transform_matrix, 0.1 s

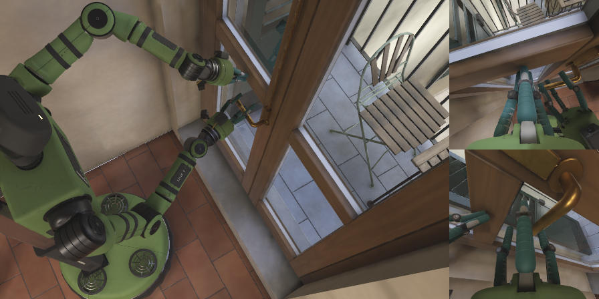R 678 -3 1094, 97 25 0, 21 -84 -50, 55. L 700 56 1171, 75 -13 -65, 6 -96 26, 3. Camera 235 -517 2384, 22 29 -93, 86 -50 4
right matrix: 0.122 0.214 0.969 0.678 -0.481 -0.841 0.247 -0.003 0.868 -0.496 0.001 1.094; gripper: 0.055
left matrix: 0.657 0.060 0.751 0.700 0.232 -0.965 -0.126 0.056 0.717 0.257 -0.648 1.171; gripper: 0.003

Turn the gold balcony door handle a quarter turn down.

right matrix: 0.122 0.214 0.969 0.684 -0.481 -0.841 0.247 -0.003 0.868 -0.496 0.001 1.085; gripper: 0.015
left matrix: 0.652 0.062 0.756 0.710 0.234 -0.964 -0.123 0.056 0.721 0.257 -0.643 1.170; gripper: 0.007
